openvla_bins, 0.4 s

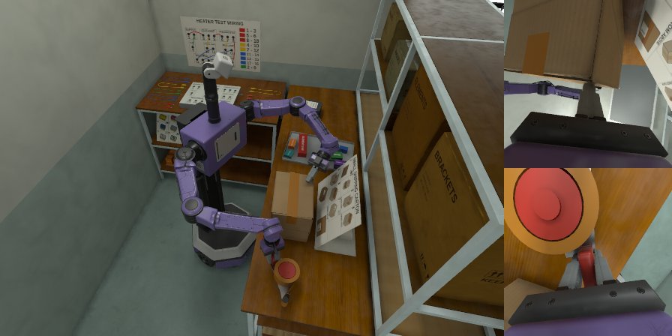R 93 404 1293, 7 79 61, -93 28 -25, 26. L 275 57 1405, -55 82 -15, 78 44 -45, 0. Base. Camera 1276, -1 -69 -72

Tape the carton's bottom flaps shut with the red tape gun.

128 144 142 127 128 129 0 128 128 128 128 128 128 0 128 128 128
